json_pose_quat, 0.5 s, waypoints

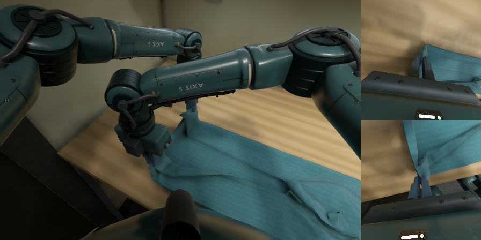R 348 70 883, -4 -11 -99, -44 -89 11, 6. L 547 -38 884, -4 -10 -99, -44 -89 11, 9. Base. Head 0 46. Camera 110 0 1274, 70 0 -72, 0 -100 0
{"right": {"position": [0.348, 0.070, 0.883], "rotation": [0.057, 0.972, -0.227, -0.007], "gripper": 0.006}, "left": {"position": [0.547, -0.038, 0.884], "rotation": [0.054, 0.972, -0.227, -0.009], "gripper": 0.009}, "base": [0.000, 0.000, 0.000], "head": [-0.001, 0.801]}

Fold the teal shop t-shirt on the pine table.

{"right": {"position": [0.325, 0.026, 0.934], "rotation": [0.057, 0.972, -0.229, -0.010], "gripper": 0.007}, "left": {"position": [0.524, -0.082, 0.936], "rotation": [0.066, 0.972, -0.226, -0.011], "gripper": 0.007}, "head": [0.000, 0.804]}
